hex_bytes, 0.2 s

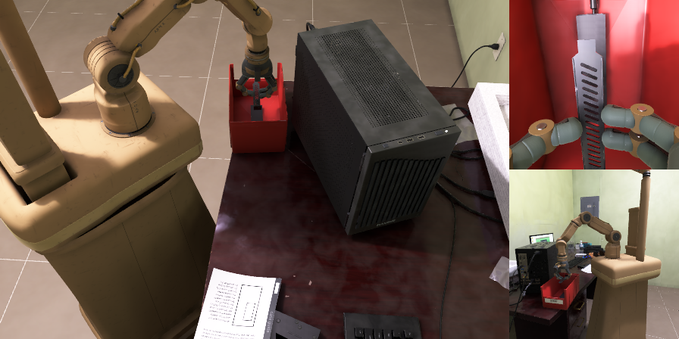R 0 840 936, 0 100 0, 100 0 3, 12, tips 0 -15 108, 10 12 109, -10 11 109. Camera 958, -1 78 63, 100 1 0

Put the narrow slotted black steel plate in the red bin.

7FE8059D9800800800FFF800800800800800800800800800
